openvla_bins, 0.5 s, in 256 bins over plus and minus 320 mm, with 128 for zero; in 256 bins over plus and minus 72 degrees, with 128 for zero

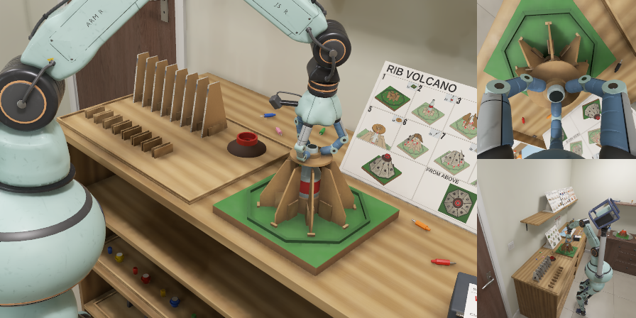R 157 -13 1270, -7 83 56, 56 -43 71, 34, tips 0 -26 132, 21 12 132, -21 12 132. Base. Camera 1567, 3 -87 -49

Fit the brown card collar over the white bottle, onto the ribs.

128 132 130 128 128 128 34 128 128 128 128 128 128 128 128 128 128 128 128
